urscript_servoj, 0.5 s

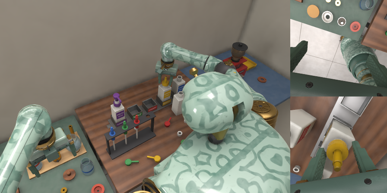R joints 85 40 -75 63 114 -111 -68, 604 -334 162, 0 1 -100, 81 59 1, 50. L joints 116 73 -88 120 152 -130 96, 388 339 329, 0 0 -100, -1 -100 0, 110. Torso joints 305. Base. Camera -65 345 993, 55 -44 -71, -61 -79 2
servoj([1.4810, 0.6909, -1.3031, 1.1075, 1.9867, -1.9314, -1.1806]) # right
rq_move(140) # right
servoj([2.0331, 1.2761, -1.5381, 2.1029, 2.6527, -2.2752, 1.6768]) # left
rq_move(0) # left
set_torso([0.305])
set_base([0.000, 0.000, 0.0000])

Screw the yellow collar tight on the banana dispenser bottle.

servoj([1.4882, 0.6884, -1.3174, 1.1030, 1.9911, -1.9233, -1.0556]) # right
rq_move(191) # right
servoj([2.0326, 1.2755, -1.5382, 2.1021, 2.6523, -2.2751, 1.6765]) # left
